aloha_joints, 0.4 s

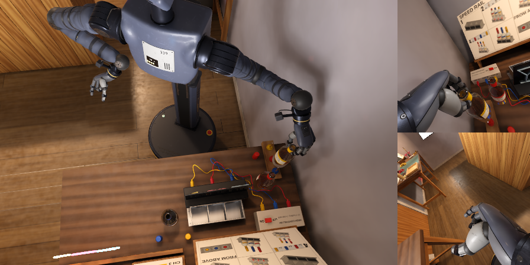R joints -15 67 -73 139 -37 -102 -145, 219 -332 165, 82 3 -57, -20 -92 -35, 53, tips 15 0 124, 15 93 125, 6 43 74, -10 40 66, -22 39 59. L joints -33 22 80 126 53 -86 6, 199 601 314, 16 -3 -99, -70 -70 -9, 18, tips 16 -28 124, 22 -62 126, 4 -60 125, -12 -54 122, -28 -56 109. Torso joints 923. Base. Camera 639 341 1350, -33 -11 -94, -36 93 2
[-0.572, 0.376, 1.396, 2.203, 0.933, -1.508, 0.110, 0.18, 0.016, -0.028, 0.124, 0.022, -0.062, 0.126, 0.004, -0.060, 0.125, -0.012, -0.054, 0.122, -0.028, -0.056, 0.109, -0.267, 1.170, -1.266, 2.421, -0.642, -1.785, -2.531, 0.55, 0.015, 0.000, 0.124, 0.015, 0.093, 0.125, 0.006, 0.043, 0.074, -0.010, 0.040, 0.066, -0.022, 0.039, 0.059, 0.923, 0.000, 0.000, 0.000]

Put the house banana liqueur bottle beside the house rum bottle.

[-0.564, 0.274, 1.310, 2.367, 0.866, -1.518, 0.184, 0.03, 0.018, -0.057, 0.114, 0.020, -0.043, 0.119, 0.004, -0.051, 0.122, -0.012, -0.054, 0.122, -0.028, -0.057, 0.109, -0.269, 1.172, -1.267, 2.420, -0.643, -1.782, -2.527, 0.55, 0.015, 0.000, 0.124, 0.015, 0.093, 0.125, 0.006, 0.043, 0.074, -0.010, 0.040, 0.066, -0.021, 0.039, 0.059, 0.923, 0.000, 0.000, 0.000]
